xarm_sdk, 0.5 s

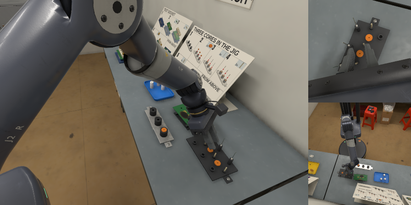R 657 -40 64, 20 -54 -82, -93 -36 2, 25. Base. Camera 288 -196 516, 46 62 -64, 82 -57 3
arm.set_servo_cartesian([656.5, -39.6, 63.9, 178.9, -34.7, -68.0])
arm.set_gripper_position(196)
base.move(0.0, 0.0, 0.0)

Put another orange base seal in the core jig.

arm.set_servo_cartesian([663.2, -37.3, 25.4, 179.0, -34.7, -68.0])
base.move(0.1, 0.1, 0.0)
